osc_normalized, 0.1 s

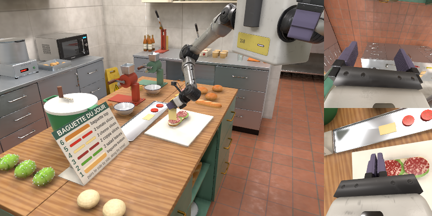R 338 -339 144, 52 -60 -61, -75 -66 0, 3. L 374 503 663, 13 -9 -99, -78 -63 -5, 94. Base. Camera 815 902 732, -30 -86 -41, -94 33 -1

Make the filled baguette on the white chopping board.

[0.000, 0.000, 0.000, 0.000, 0.000, 0.000, 0.99, 0.000, 0.000, 0.000, 0.000, 0.000, 0.000, -1.00, 0.000, 0.000, 0.000]
